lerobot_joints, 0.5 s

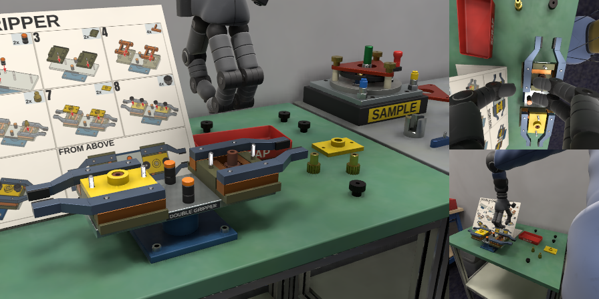R joints 126 17 -111 109 -71 30 18, 668 29 155, 0 -2 -100, -95 30 0, 28, tips 0 -26 159, 15 24 160, -15 25 160. Torso joints 545. Camera 179 495 362, 66 -65 -38, -70 -71 0
{"j1.pos": 126.4, "j2.pos": 16.9, "j3.pos": -111.0, "j4.pos": 109.2, "j5.pos": -70.5, "j6.pos": 29.6, "j7.pos": 18.1, "grip.pos": 18, "thumb_x.pos": 0.0, "thumb_y.pos": -26.0, "thumb_z.pos": 158.5, "index_x.pos": 15.2, "index_y.pos": 24.2, "index_z.pos": 160.3, "middle_x.pos": -15.2, "middle_y.pos": 24.6, "middle_z.pos": 160.0, "t1.pos": 545.0}

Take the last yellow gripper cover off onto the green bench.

{"j1.pos": 124.4, "j2.pos": 5.5, "j3.pos": -108.2, "j4.pos": 100.9, "j5.pos": -69.3, "j6.pos": 30.5, "j7.pos": 22.8, "grip.pos": 18, "thumb_x.pos": 0.0, "thumb_y.pos": -25.4, "thumb_z.pos": 158.5, "index_x.pos": 15.2, "index_y.pos": 24.3, "index_z.pos": 160.2, "middle_x.pos": -15.2, "middle_y.pos": 24.7, "middle_z.pos": 159.9, "t1.pos": 544.4}
